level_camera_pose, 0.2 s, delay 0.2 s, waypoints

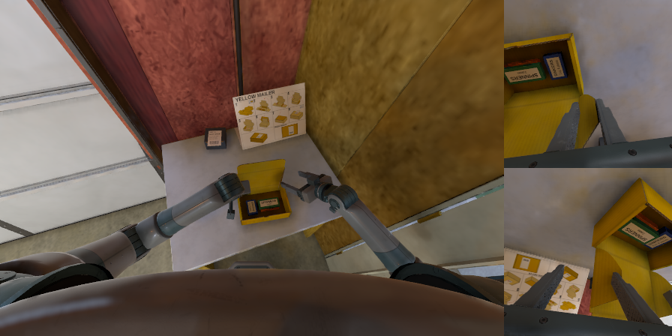R 179 728 406, -43 65 63, -82 0 -57, 91. L -82 736 351, -7 92 39, -99 0 -17, 33. Base. Head 0 57. Camera 893, 0 84 54, 100 0 0
R545682351457565563418500443091 L480684338493592539401500483033 B500500500 E500500

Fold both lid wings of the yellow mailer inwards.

R545682351457564564417500444091 L480684338494592539401500484000
